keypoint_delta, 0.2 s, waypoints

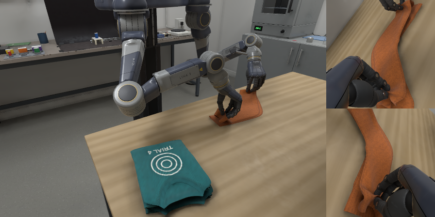R 239 414 686, -13 99 -4, 97 14 21, 0, tips 16 42 122, 21 57 124, 4 55 124, -12 54 122, -27 55 109. L 423 410 903, -1 100 0, 7 1 100, 0, tips 14 -41 125, 24 -49 125, 4 -51 126, -12 -47 122, -27 -49 110. Base. Camera 1255, -1 49 87, 100 2 0

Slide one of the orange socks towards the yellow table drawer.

R500513503500499500500499500t501511496i499492497m500498499r500500500l500500500 L498513502500499501500499501t503476491i496511495m501506496r500499500l500500500 B500500500
